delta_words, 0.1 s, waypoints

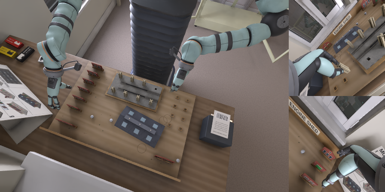R -313 610 253, 0 100 0, -33 0 -95, 81, tips 13 -10 103, 18 89 104, 3 90 105. L 169 655 329, -3 100 -5, 32 5 95, 2, tips 13 -30 104, 14 -51 106, 6 -38 53. Base. Camera 758, 4 92 40, 100 -4 0

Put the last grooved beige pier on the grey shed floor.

R right 0 tipaway 0t500500500i500500500 L left 43 away 17 tipaway 1 cw 1 tipright 1 close 2t500492498i500509498m500501501 B499500500
